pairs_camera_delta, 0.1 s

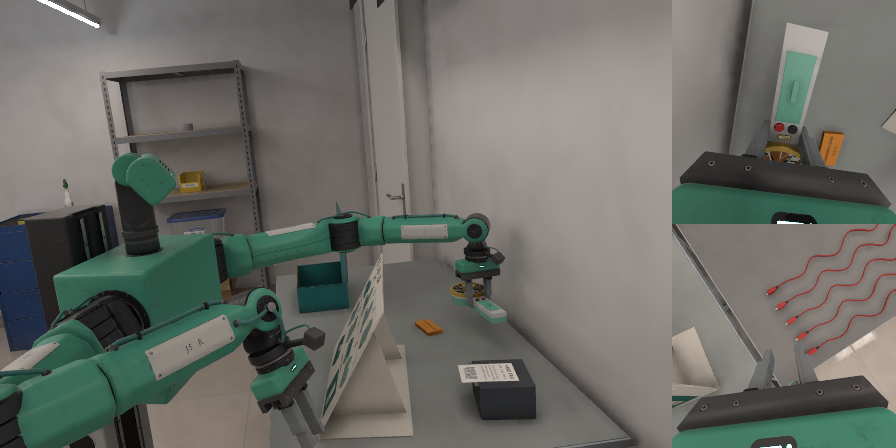R -39 324 843, 43 90 5, -32 21 -92, 30. L 395 214 1505, 9 98 20, -98 12 -18, 40. Base. Camera 647, -9 -97 -21

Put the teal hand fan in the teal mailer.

R: position x=+0 y=+0 z=+0 rotation rx=+0.1 ry=+0.0 rz=+0.0 | L: position x=-8 y=-42 z=-10 rotation rx=+0.0 ry=+0.0 rz=+0.2 grip=-10 | base forward=+0 left=+0 turn_left=+0.0
